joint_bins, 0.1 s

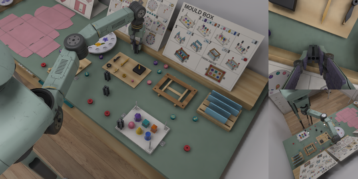R joints -31 94 87 50 89 95 144, 902 76 54, 0 0 -100, -30 95 0, 23. Torso joints 618. Base. Camera 113 -516 987, 46 36 -81, 61 -79 0

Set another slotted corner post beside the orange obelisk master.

129 131 127 125 127 131 129 1 128 128 128 128
